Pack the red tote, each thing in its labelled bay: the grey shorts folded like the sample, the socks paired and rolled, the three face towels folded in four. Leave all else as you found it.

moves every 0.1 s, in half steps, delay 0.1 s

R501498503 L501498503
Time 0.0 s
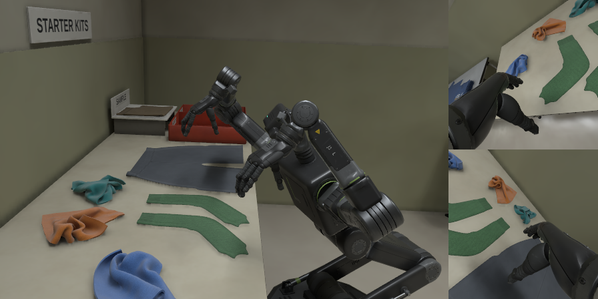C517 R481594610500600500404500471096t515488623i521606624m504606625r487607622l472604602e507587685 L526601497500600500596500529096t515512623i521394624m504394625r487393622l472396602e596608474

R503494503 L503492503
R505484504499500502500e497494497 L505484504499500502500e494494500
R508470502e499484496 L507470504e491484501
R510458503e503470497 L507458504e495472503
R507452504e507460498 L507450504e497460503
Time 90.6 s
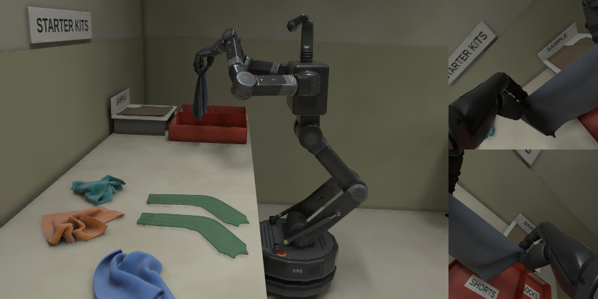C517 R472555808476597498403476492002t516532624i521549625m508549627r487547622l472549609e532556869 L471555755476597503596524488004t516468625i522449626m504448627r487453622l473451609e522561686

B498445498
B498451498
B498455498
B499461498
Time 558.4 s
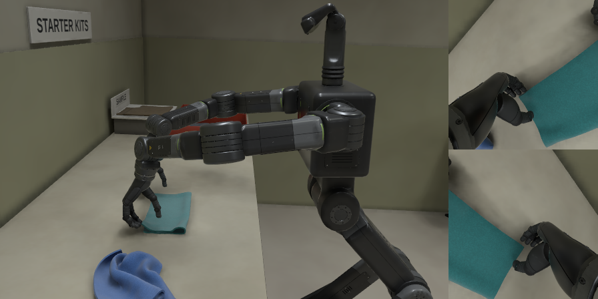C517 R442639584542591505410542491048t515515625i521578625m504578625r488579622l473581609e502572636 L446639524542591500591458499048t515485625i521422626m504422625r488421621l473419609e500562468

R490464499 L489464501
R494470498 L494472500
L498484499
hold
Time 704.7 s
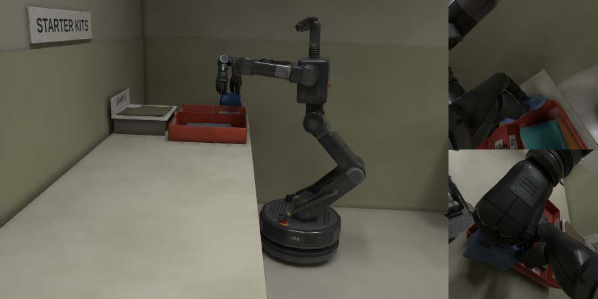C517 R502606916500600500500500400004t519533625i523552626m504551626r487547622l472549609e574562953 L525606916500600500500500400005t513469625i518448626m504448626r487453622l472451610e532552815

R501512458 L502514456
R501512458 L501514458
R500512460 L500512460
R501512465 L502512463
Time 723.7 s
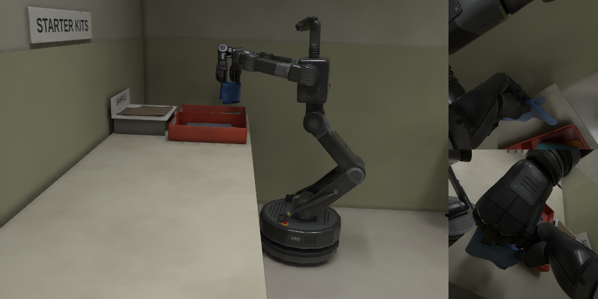C517 R501589935500600499501499400002t520533625i525551626m504549626r487547622l472549609e572552948 L524589935500600500502500400005t514470626i521450626m504450626r488454621l472451610e539548835

L503500503
hold
hold
L503498497
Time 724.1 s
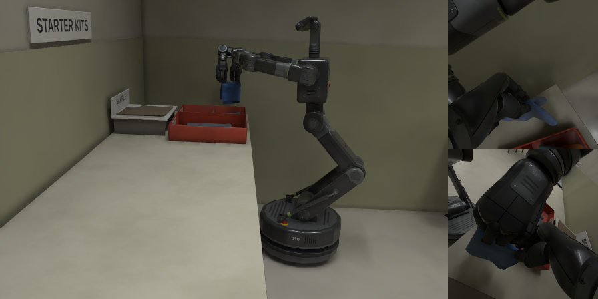C517 R501590937500600499502499400002t520533625i525551626m504549626r487547622l472549609e571552947 L524590937500600500502500400005t514470626i521450626m504450626r487454621l472451610e540548837

hold
hold
hold
hold
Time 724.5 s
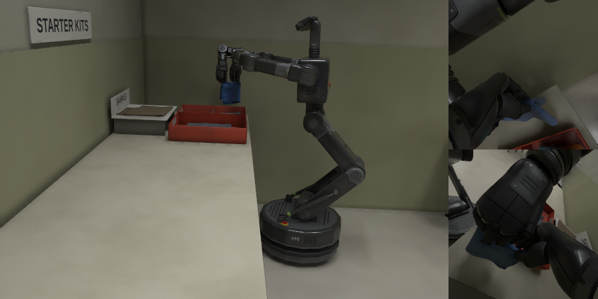C517 R501590937500600499502499400002t520533625i525551626m504549626r487547622l472549609e571552947 L524589937500600500502500400005t514470626i521450626m504450626r487454621l472451610e540548837

hold
hold
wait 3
R503500497 L503502497
R503504499502500501500 L503504499
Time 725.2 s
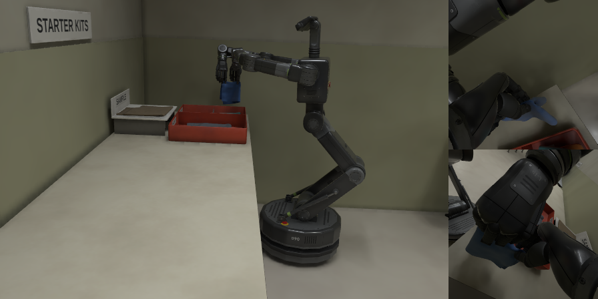C517 R501590937500600499502499400002t520533625i525551626m504549626r487547622l472549609e571552947 L524589937500600500502500400005t514470626i521450626m504450626r487454621l472451610e540548837

R503508499 L504510499
R503510499502502501500 L504512501
R504514499503502499500 L504514499
R504518499 L504516501
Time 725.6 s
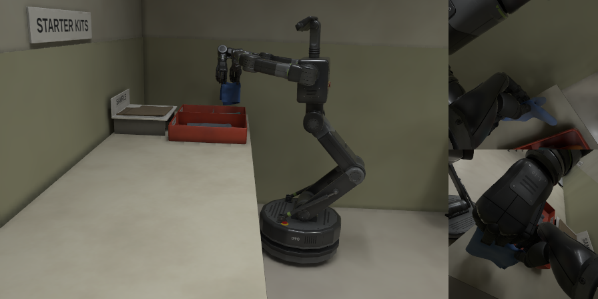C517 R501591937500600500501500400002t520533625i525551626m504549626r487547622l472549609e571553947 L524591938500600500502500400005t514470626i521450626m504450626r487454621l472451610e540549837

R503520499504500501500 L503520499
R503522497504500501500 L503524499
R503524497 L501526496e499512497
R502528492503500499500 L502528492e497510497
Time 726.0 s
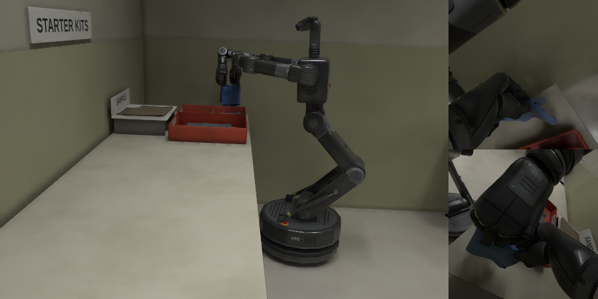C517 R501595938500600502501502400002t520533625i525551626m504549626r487547622l472549609e572555949 L524595938500600500502500400005t514470626i521450626m504450626r487454621l472451610e540552838

R501526484 L501528485
R500522475502498501500 L500526479500498500500
R500518466504498501500 L500522468500494500500
R498514460506498502500 L498514461500492500500
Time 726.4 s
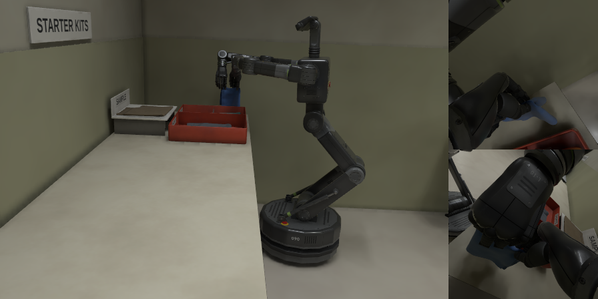C517 R501601936500600503501503400002t520533625i525551626m504549626r487547622l472549609e573558950 L524600937500600500502500400005t514470626i521450626m504450626r488454621l472451610e539553836

R497506457508498501500e496498492 L498508460500492500500
R498504455508496501500e494494487 L499506458500494500500
R498504455506496500500 L499506458500494500500
R498504455504496501500 L499506458
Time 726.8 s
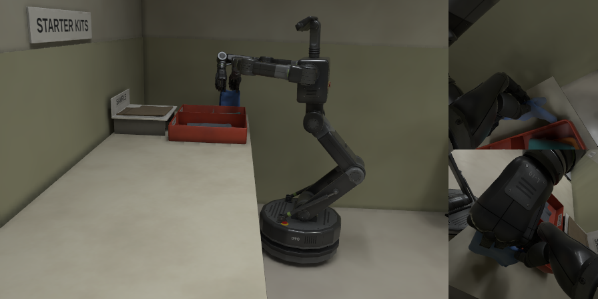C517 R501603929500600508503508400002t520533625i525551626m504549626r487547622l472549609e572558950 L524603930500600500507500400005t514470626i521450626m504450626r487454621l472451610e536554828

R499506458 L498508460500496500500
R499506458502498501500 L498508460500496500500
R499506458 L498508460500496500500e491494463
R499508458 L498508460500496500500
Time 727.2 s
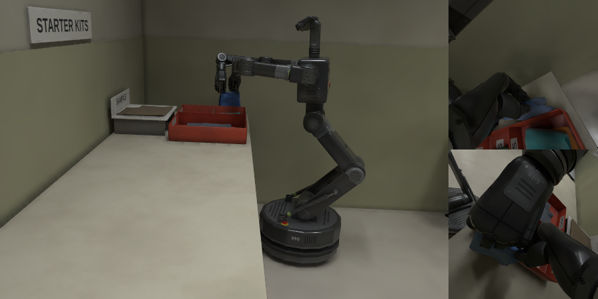C517 R500604922499600510504510401002t520533625i525551626m504549626r487547622l472549609e571559948 L523605923500600501509501400005t514470626i521450626m504450626r487454621l472451610e533554820

R499508458500498500500 L499508458498496499500
R499508458 L501510458498496499500
R501510458 L502512461
R501512458 L502512461500498500500
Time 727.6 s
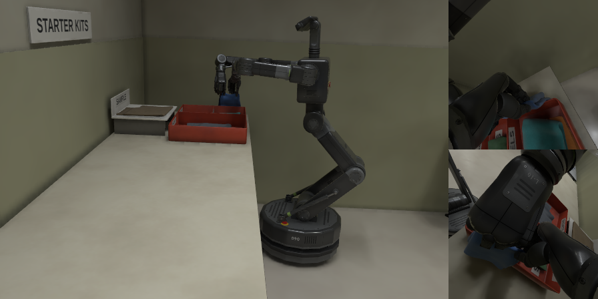C517 R500607913500599510506510401002t520533625i525551626m504549626r487547622l472549609e570560945 L522607915500600500512500401005t514470626i521450626m504450626r487454621l472451610e532553813

R500512460e492502485 L502512461
R500510460500498500500 L500512460500498500500
R500510460 L500514460
R500512460 L502514463
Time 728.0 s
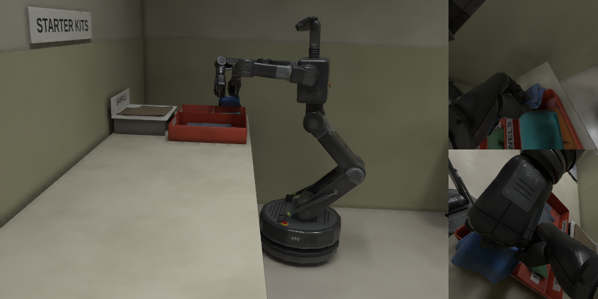C517 R499609906500599510506510401002t520533625i525551626m504549626r487547622l472549609e569561943 L522610908499600500513500401005t514470626i521450625m504450626r487454621l472451610e531554806

R502514461 L502514463
R502514463 L502514463e500502468
R502516461 L502516463
R500516462 L502516463
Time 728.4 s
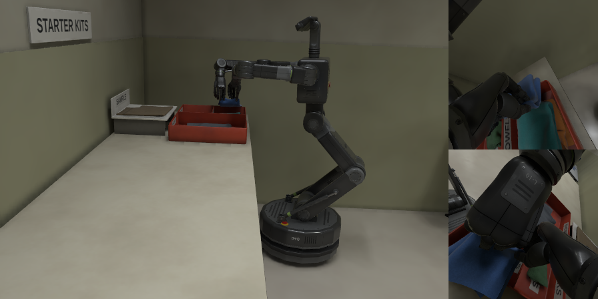C517 R499612899500599510506510401002t520533625i525551626m504549626r487547622l472549609e568563940 L522613901500600500513500401005t514470626i521450625m504450626r487454621l472451610e531555799

R501518465 L501518465
R501520465 L501520465
R500522466 L502522467
R500524468 L502524469
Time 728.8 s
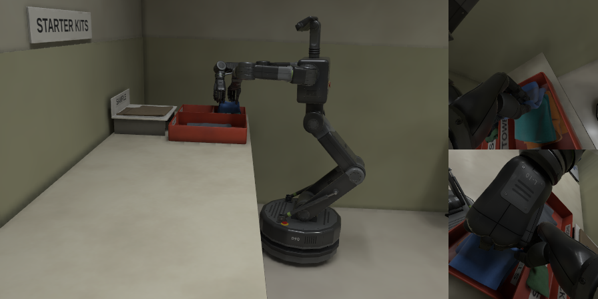C517 R499616892500599510507510401002t520533625i525551626m504549626r487547622l472549609e566565936 L522616895500600500513500401005t514470626i521450626m504450626r488454621l472451610e531556793

R501524471 L502524473
R502524473 L502524475
R503522478 L501524477
R502522480 L502522480
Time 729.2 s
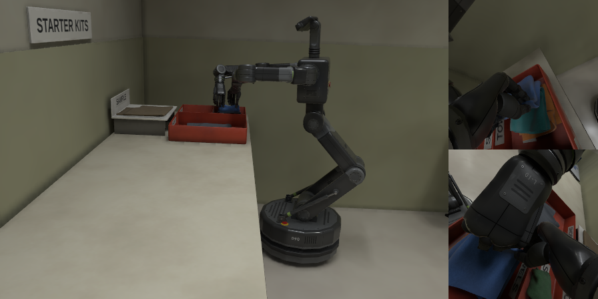C517 R499621886500599510507510401002t520533625i525551626m504549626r487547622l472549609e565568933 L522621889500600500513500401005t514470626i521450626m504450626r488454621l472451610e532559788

R501520484 L504520482
R501520484 L502520486
R502518488 L501518485e502504494
R502516488 L502516488
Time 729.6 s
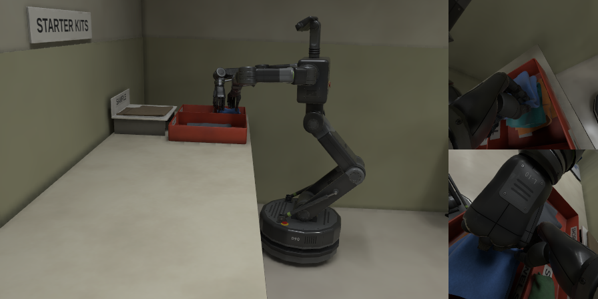C517 R499626882500599510507510401002t520533625i525551626m504549626r487547622l472549609e565570930 L522626885500600500513500401005t514470626i521450625m504450626r488454621l472451610e532561785

R502512492 L503512490
R502512492 L504512493
R502508494 L502510494
R501506496 L501506496
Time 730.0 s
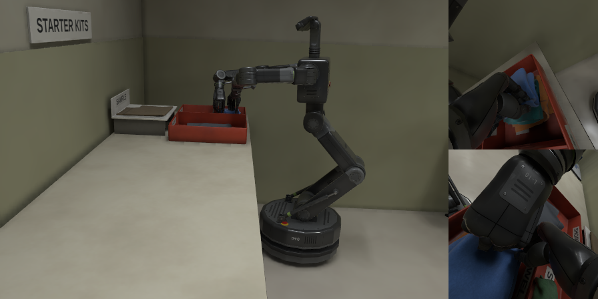C517 R499628880500599510507510401002t520533625i525551626m504549626r487547622l472549609e565572928 L522628883500600500513500401005t514470626i521450625m504450626r488454621l472451610e533562784

hold
hold
hold
L503500497i498514494
L504500495t503478493i499507497m501502497r500496500l499496500
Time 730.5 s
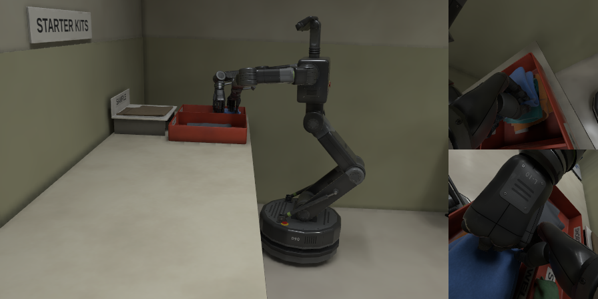C517 R499630880500599510507510401002t520533625i525551626m504549626r487547622l472549609e564572928 L522630883500600500513500401005t514470626i521450625m504450626r488454621l472451610e533563783

L504498493t503491497i502492501m500492499r500487501l499490500
L504498493t503501499i502488501m500487500r499484501l499483500
L502498492t502504499i501487499m500488499r501488500l500488500
L502498494i501489498m500491499r500490499l500492500
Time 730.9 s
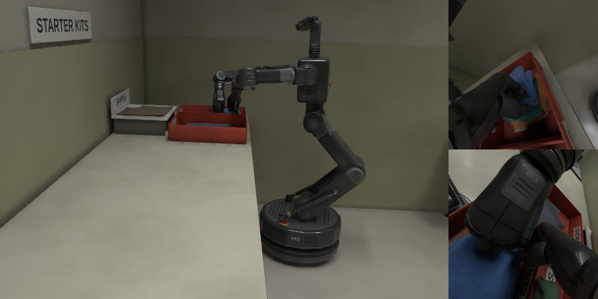C517 R499630880500599510507510401002t520533625i525551626m504549626r487547622l472549609e564572928 L522630881500600500513500401010t515467625i521442626m504441626r487443622l472441610e533563782

L502498494m500496500r500495500l501496500
L504498495t500501500i500498500m500500501
L502498492i500502501m500501500
L503498490t500495499i500499500r500503500l500502500
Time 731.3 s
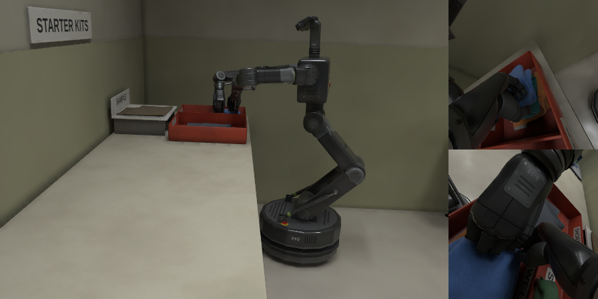C517 R499630880500599510507510401002t520533625i525551626m504549626r487547622l472549609e564572928 L522630880500600500513500401024t515472624i521432625m504433625r487434622l472432610e533563781

L504498487t500489498i500502499m500502499l500503500
L505498485t501487497i500503499
L506498483t501490497m500502499
L504498480t501495499r500501500
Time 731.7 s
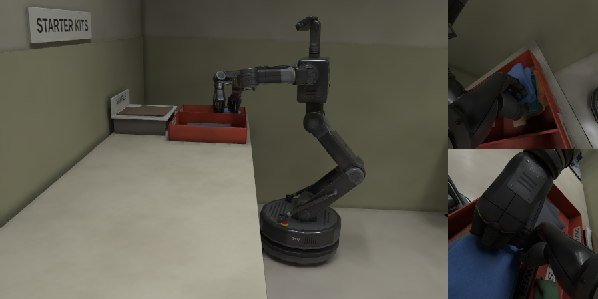C517 R499630880500599510507510401002t520533625i525551626m504549626r487547622l472549609e564572928 L522630878500600500513500401014t515463623i521434624m504435625r487436622l473435610e534563778

L506498481t500500501i500501500m500501500r500502500l500501500
L506498483t500503501i500499500
Lt500503501l500502500
Lt500503501r500502500
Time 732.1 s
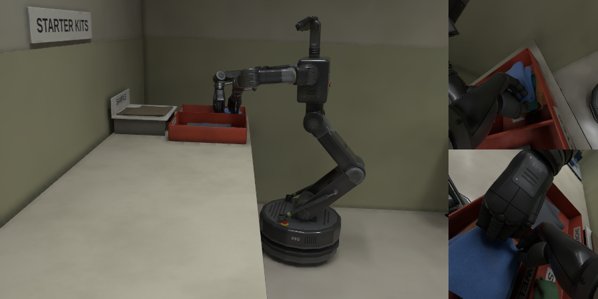C517 R499630880500599510507510401002t520533625i525551626m504549626r487547622l472549609e564572928 L523630874500600500513500401012t515462623i521435625m504435625r487437622l473436610e535563775

Lt500503501
hold
hold
L504492508510502501500t500501500
L505488512518504502500t500506501i500501501m500499501r500495500l500495500
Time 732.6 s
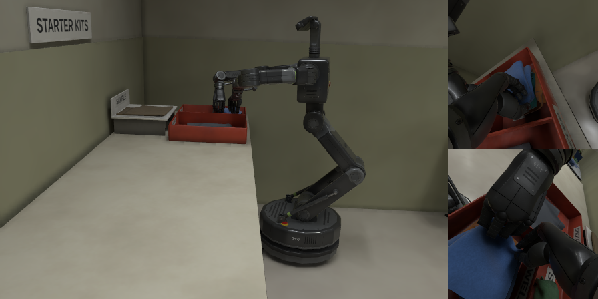C517 R499630880500599510507510401002t520533625i525551626m504549626r487547622l472549609e564572928 L523630874500600500513500401016t515465624i521434625m504436625r487439622l473437610e535563774

L505490510
Lm500499500
L503496503502500501500t500502500
hold
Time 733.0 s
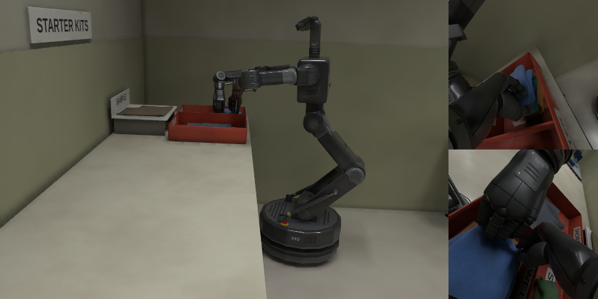C517 R499630880500599510507510401002t520533625i525551626m504549626r487547622l472549609e564572928 L523629875499600508512508401021t515471625i521435626m504435625r487434622l473432610e536564772

hold
L502494501508504501500t500502500i500498500m500498500r500499500l500498500
L502492501514506502500t500507500i500493500m500493500r500493500l500493500
L501492503514510502500t500512500i500488500m500488500r500490500l500488500
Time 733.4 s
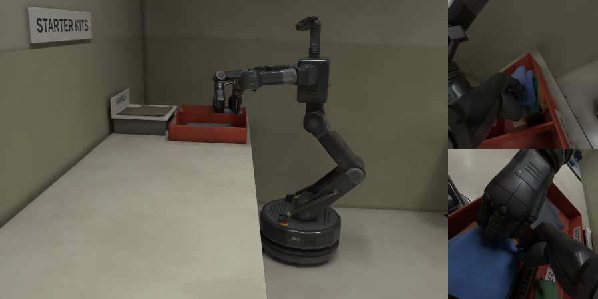C517 R499630880500599510507510401002t520533625i525551626m504549626r487547622l472549609e564572927 L523628876499599512510512401024t515473625i521434625m504434625r487433622l473431610e536565772

L503494505510510501500r500490500
L503496509504512499500
L505498510503512499500e496500507
Re499494502 L503498509500512500500t500501500e494502513
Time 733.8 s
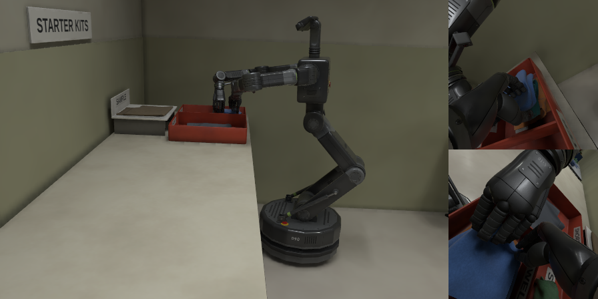C517 R499630880500599510507510401002t520533625i525551626m504549626r487547622l472549609e564572927 L523627877499598518503518402046t515483625i521423626m504423625r487422622l473420610e537567770

R504498501 L502500507500510500500e496504511
L503500509497510501500
L504502508496510501500
L506504508491506501500
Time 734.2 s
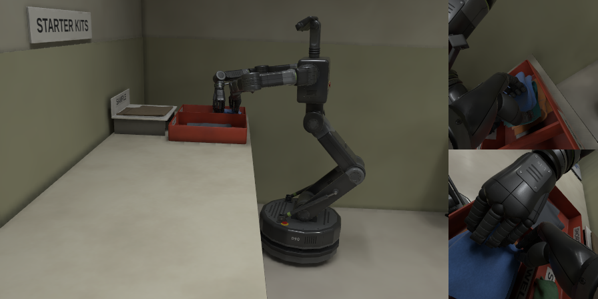C517 R499630880500599510507510401002t520533625i525551626m504549626r487547622l472549609e564571928 L523628878500599517496517402047t515484625i521423626m504422625r487422622l473420610e536567772

L504508508487502500500
L502510507483500501500
L502510507480500502500
L501506504482500503500
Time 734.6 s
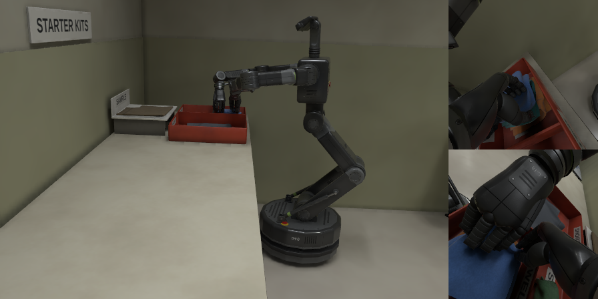C517 R499630880500599510507510401002t520533625i525551626m504549626r487547622l472549609e564571928 L524630879501600508494508401047t515484625i521423626m504422625r487422622l473420610e535566776

L501504503487500502500
L502502501
L504500501496500501500
hold
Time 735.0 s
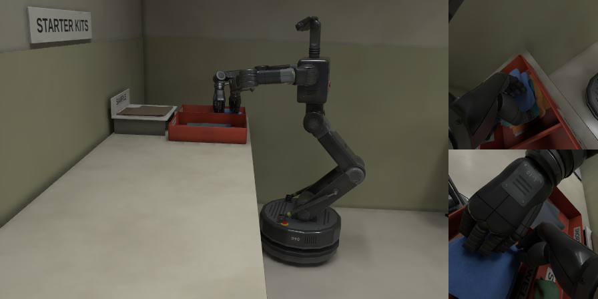C517 R499630880500599510507510401002t520533625i525551626m504549626r487547622l472549609e564571928 L524631879500600501494501400047t515484625i521422626m504422625r487422622l473420610e533564780

L502498501
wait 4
L500500500
Li499499500
hold
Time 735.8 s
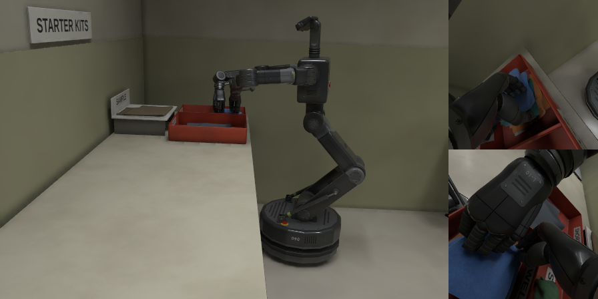C517 R499630880500599510507510401002t520533625i525551626m504549626r487547622l472549609e564571928 L524631879500600500494500400047t515484625i521422626m504422625r487422622l473420610e533564781

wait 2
L504498499t500494500i501506500m500505500r500506500l500504500
L505498497t500488500i501512500m500511500r500512500l500509500
L506498496t500488500i500512500m500512500r500512499l500510500
L504498495t500496499i500503499m500501500r500505499
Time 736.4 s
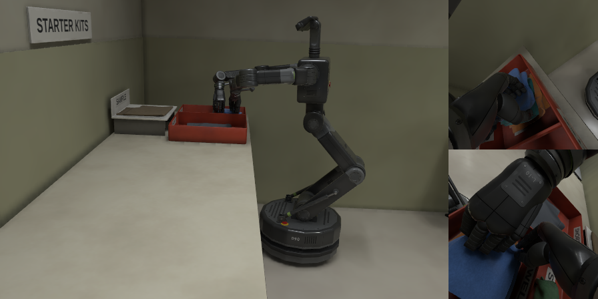C517 R499630880500599510507510401002t520533625i525551626m504549626r487547622l472549609e564571928 L524631879500600500494500400037t515479625i521427626m504427625r487428622l473424610e533564781

L506498496t501488497i500507498m500503499r500505500l500507500
L505498497t502480494i500511497m501505498r500504500l500506500
L505498497t502480494m501507498
L503498497r500502500
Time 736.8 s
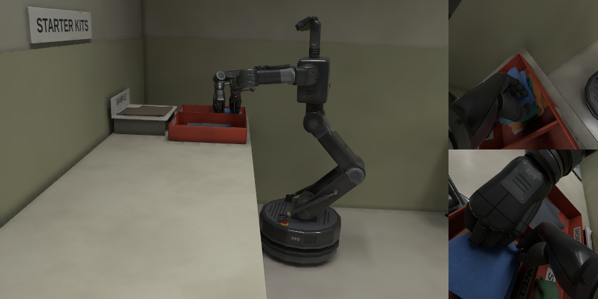C517 R499630880500599510507510401002t520533625i525551626m504549626r487547622l472549609e564571928 L524631878500600500494500400013t516464622i521437624m504434624r487436622l473434610e534564780

L506498496t501491497i499507498m500504499r500503500l500502500
Lt501493498m500503500
Lt501494498i500506499l499502500
Lt501497499i500505499r501503500l499502500
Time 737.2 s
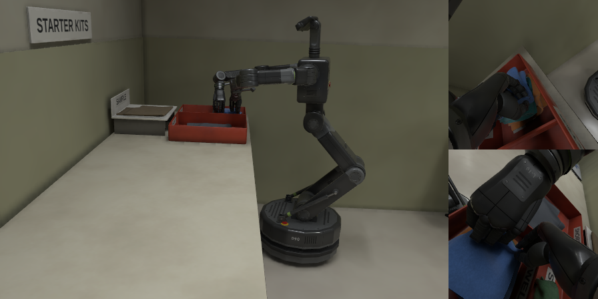C517 R499630880500599510507510401002t520533625i525551626m504549626r487547622l472549609e564571928 L524631877500600500494500400008t515460621i521438624m504437624r487439622l473437610e534564779

Lt501500500i500504500
Lt500501501i500502500m500501500l500502500
Lt500502501i500501500
Lt500502501r500502499
hold
Lt500501501m500500501
Rt498527490 Ll500501500
R503498499t498523492i495489496m501495497r500503500l500502500 Lt501501500i500499500m500499500r499500500l500499500
R503496497t496510496i496499498m500505498r500506499l499509501 L503494499t501503500i500497500m500498500r500496500l500495500
